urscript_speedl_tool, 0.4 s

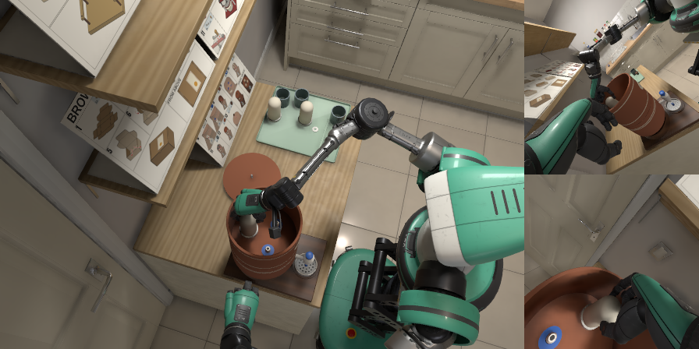R -45 1241 456, -1 100 0, -99 -1 15, 27, tips 13 18 124, 17 76 125, 7 45 63, -10 43 56, -22 42 51. L -45 1168 208, -11 95 29, -24 26 -94, 24, tips 15 -27 124, 23 -67 125, 6 -66 125, -10 -40 66, -22 -40 59. Base. Camera 1556, 0 90 43, 100 0 0

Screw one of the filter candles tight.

speedl(in_tool([0.001, 0.001, -0.006, -0.01, 0.02, 0.38]), a=5) # right
rq_move(223) # right
set_thumb([0.005, 0.001, -0.001]) # right
set_index([0.000, 0.000, 0.000]) # right
set_middle([0.000, 0.000, 0.000]) # right
set_ring([0.000, 0.000, 0.000]) # right
set_little([0.000, 0.000, 0.000]) # right
speedl(in_tool([0.000, 0.000, 0.000, 0.00, 0.00, 0.00]), a=5) # left
rq_move(192) # left
set_thumb([0.000, 0.000, 0.000]) # left
set_index([0.000, 0.000, 0.000]) # left
set_middle([0.000, 0.000, 0.000]) # left
set_ring([0.000, 0.000, 0.000]) # left
set_little([0.000, 0.000, 0.000]) # left
set_base([0.000, 0.000, 0.000])
